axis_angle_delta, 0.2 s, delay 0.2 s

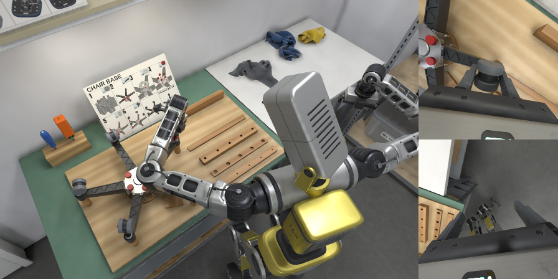R 300 -380 257, 0 0 -100, -57 -82 0, 110. L 491 342 161, 6 23 -97, 60 -79 -15, 49. Base. Camera -231 401 1124, 55 -18 -81, -31 -95 -1

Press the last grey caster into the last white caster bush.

right position: 0.0 0.0 0.0
left position: 0.0 -0.1 0.5; rotation: 0.51 0.86 -0.07 0.5; gripper: 3.9
